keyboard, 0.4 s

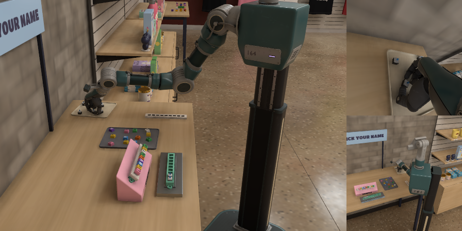R -354 678 1523, 0 100 0, -75 0 66, 10, tips 18 29 106, 18 65 108, 7 44 74, -10 40 66, -21 39 59. Base. Camera 678, 1 41 91, 100 -2 0

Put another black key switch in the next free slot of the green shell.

> d1 r4 s1 x1
